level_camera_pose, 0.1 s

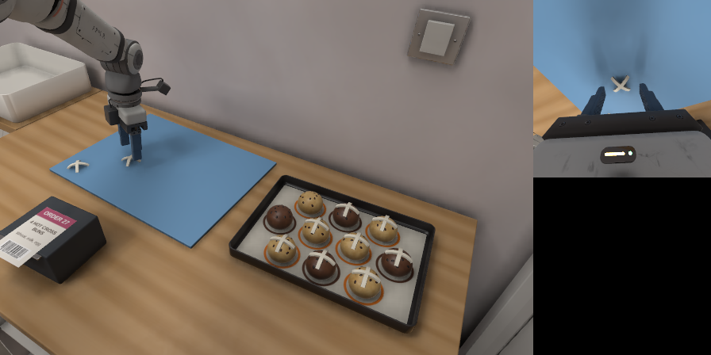R -310 509 731, -10 99 -4, 61 3 -79, 62. Base. Camera 558, 2 63 78, 100 -4 0
R423627433490599496561503421062 B500500500

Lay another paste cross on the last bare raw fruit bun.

R423627433500600499566500425040
